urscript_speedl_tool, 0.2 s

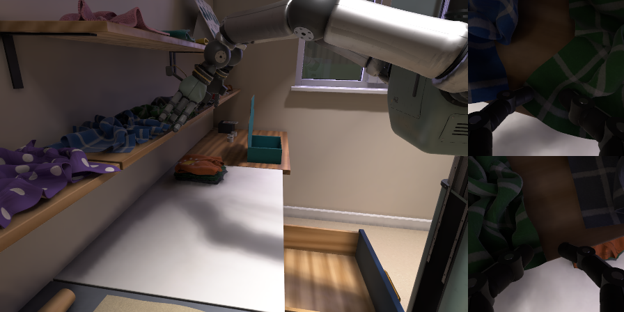R -134 163 1045, -53 82 23, 40 0 92, 24, tips 0 -22 145, 23 102 129, 0 20 147, -23 103 129. L -184 168 825, -58 81 -4, -7 1 100, 24, tips 0 22 145, 23 -103 129, 0 -20 147, -23 -101 131. Base. Camera 1268, 1 32 95, 100 -2 0

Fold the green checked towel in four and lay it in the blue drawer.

speedl(in_tool([-0.003, -0.023, -0.001, 0.00, 0.00, 0.00]), a=5) # right
rq_move(206) # right
set_thumb([0.000, 0.000, 0.000]) # right
set_index([0.000, 0.000, 0.000]) # right
set_middle([0.000, 0.000, 0.000]) # right
set_ring([0.000, 0.000, 0.000]) # right
speedl(in_tool([-0.005, 0.000, 0.006, 0.00, 0.00, 0.00]), a=5) # left
rq_move(206) # left
set_thumb([0.000, 0.000, 0.000]) # left
set_index([0.000, 0.000, 0.000]) # left
set_middle([0.000, 0.000, 0.000]) # left
set_ring([0.000, 0.000, 0.000]) # left
set_base([0.000, 0.000, 0.00])
